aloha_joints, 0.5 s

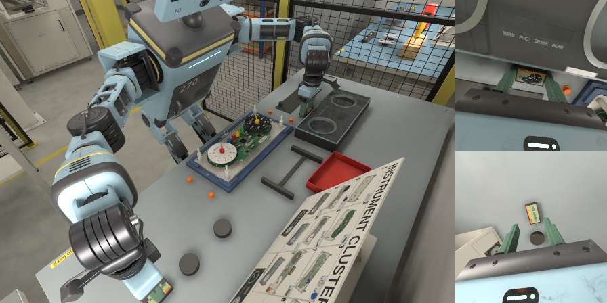R joints 127 50 -87 33 -93 97 -107, 593 -607 74, 0 1 -100, -100 1 0, 50. L joints 118 44 -89 104 88 -90 61, 512 207 1, 0 -1 -100, 1 -100 1, 57. Torso joints 344. Base. Camera 848 -611 596, -51 51 -69, 75 65 -6
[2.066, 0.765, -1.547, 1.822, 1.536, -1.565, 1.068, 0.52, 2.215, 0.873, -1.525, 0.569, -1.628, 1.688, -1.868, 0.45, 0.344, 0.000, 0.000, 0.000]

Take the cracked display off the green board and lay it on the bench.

[2.074, 0.766, -1.540, 1.824, 1.545, -1.575, 1.068, 0.68, 2.156, 0.914, -1.518, 0.648, -1.616, 1.637, -1.839, 0.45, 0.344, 0.000, 0.000, 0.000]
